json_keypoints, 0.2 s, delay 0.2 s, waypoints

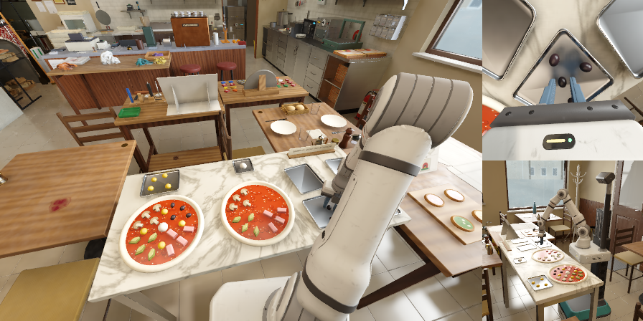R 410 -266 878, 0 -1 -100, -53 -85 0, 28. Base. Camera 7 142 1535, 74 -7 -67, -9 -100 0
{"arm": {"points": [409.6, -264.9, 997.8, 422.2, -245.3, 877.7, 397.1, -285.9, 878.0]}, "base": [0.0, 0.0, 0.000]}

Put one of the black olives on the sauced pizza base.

{"arm": {"points": [410.0, -264.7, 1001.4, 419.8, -249.7, 881.4, 400.4, -281.0, 881.5]}, "base": [0.1, 0.1, -0.001]}
